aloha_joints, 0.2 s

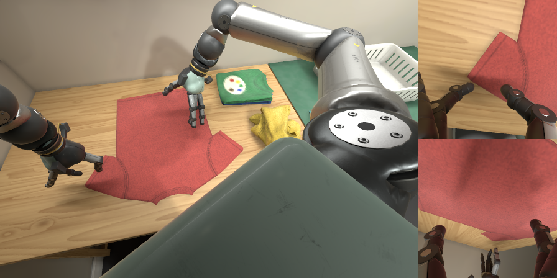R joints 67 65 -64 107 -71 11 -55, 527 -235 111, 14 52 -84, -98 -6 -20, 126, tips 0 -76 145, 23 103 129, 0 74 147, -23 103 129. L joints 116 21 -128 106 -57 15 -121, 508 116 73, 0 1 -100, -40 -92 -1, 40, tips 0 30 145, 23 -100 132, 0 -28 147, -23 -100 132. Torso joints 661. Base. Head -38 57. Camera 110 -45 594, 42 -33 -85, -62 -79 0
[2.017, 0.359, -2.231, 1.850, -0.995, 0.267, -2.119, 0.32, 0.000, 0.030, 0.145, 0.023, -0.100, 0.132, 0.000, -0.028, 0.147, -0.023, -0.100, 0.132, 1.175, 1.133, -1.111, 1.867, -1.239, 0.198, -0.964, 1.00, 0.000, -0.076, 0.145, 0.023, 0.103, 0.129, 0.000, 0.074, 0.147, -0.023, 0.103, 0.129, 0.661, 0.000, 0.000, 0.000, -0.667, 1.003]

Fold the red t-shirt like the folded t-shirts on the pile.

[2.016, 0.360, -2.231, 1.850, -0.995, 0.266, -2.119, 0.32, 0.000, 0.030, 0.145, 0.023, -0.103, 0.128, 0.000, -0.028, 0.147, -0.023, -0.103, 0.128, 1.329, 1.051, -1.255, 1.866, -1.256, 0.161, -1.056, 1.00, 0.000, -0.075, 0.145, 0.023, 0.102, 0.129, 0.000, 0.074, 0.147, -0.023, 0.102, 0.129, 0.661, 0.000, 0.000, 0.000, -0.667, 1.003]
